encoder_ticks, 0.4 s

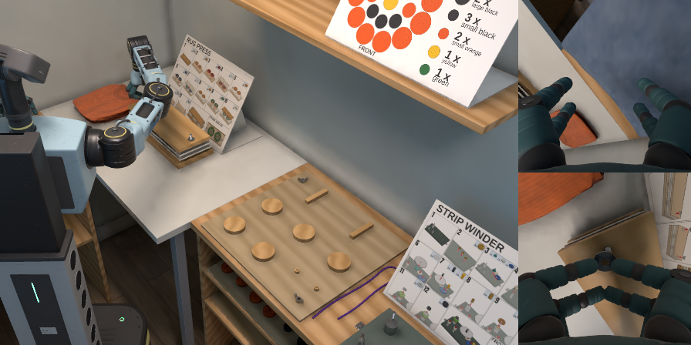R joints 86 22 -71 47 75 -100 98, 625 -221 108, 0 0 -100, 26 -97 0, 12, tips 19 -14 109, 19 15 108, -19 6 108, -19 -6 108. L joints 92 61 -79 115 -75 85 145, 432 168 159, 3 -31 -95, 1 95 -31, 77, tips 19 47 131, 19 -47 131, -19 -47 131, -19 47 131. Torso joints 608. Base. Camera -1239 -587 1257, 78 -2 -63, -2 -100 1
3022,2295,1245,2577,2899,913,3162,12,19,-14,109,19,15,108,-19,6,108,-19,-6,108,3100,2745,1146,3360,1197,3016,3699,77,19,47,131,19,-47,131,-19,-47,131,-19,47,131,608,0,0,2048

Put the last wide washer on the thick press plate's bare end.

3040,2246,1237,2474,2897,899,3114,0,19,-11,107,19,11,106,-19,4,106,-19,-4,106,3099,2746,1146,3360,1197,3016,3698,78,19,47,131,19,-47,131,-19,-47,131,-19,47,131,608,0,0,2048
